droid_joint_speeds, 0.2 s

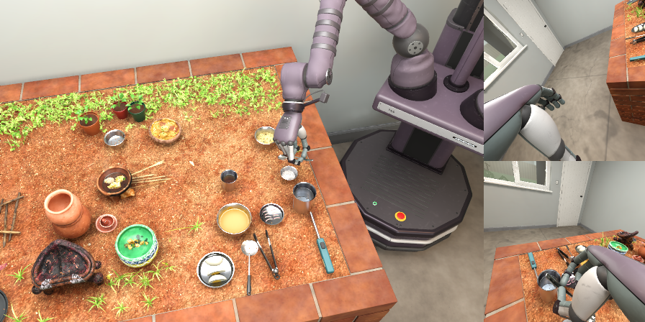R joints 55 26 53 108 -25 17 11, 639 -281 896, 7 46 -89, 100 -2 6, 0, tips 18 32 122, 18 48 124, 7 37 68, -9 35 60, -22 35 54. L joints -42 8 -46 107 -18 30 4, 589 329 1007, 0 0 -100, -100 0 0, 114, tips 15 24 137, 21 -109 141, 4 -109 141, -13 -110 136, -28 -111 118. Torso joints 422. Camera 1350 -17 1905, -49 -33 -81, -55 83 0

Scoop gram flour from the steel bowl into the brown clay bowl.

[0.97, 0.42, 0.84, -0.24, 0.65, 0.77, -1.20, 1.00, 0.000, 0.000, 0.000, 0.000, 0.000, 0.000, 0.000, 0.000, 0.000, 0.000, 0.004, -0.008, 0.000, 0.000, 0.000, 0.00, 0.00, 0.00, 0.00, 0.00, -0.01, 0.00, 0.00, 0.000, 0.000, 0.000, 0.000, 0.000, 0.000, 0.000, 0.000, 0.000, 0.000, 0.000, 0.000, 0.000, 0.000, 0.000, 0.002]
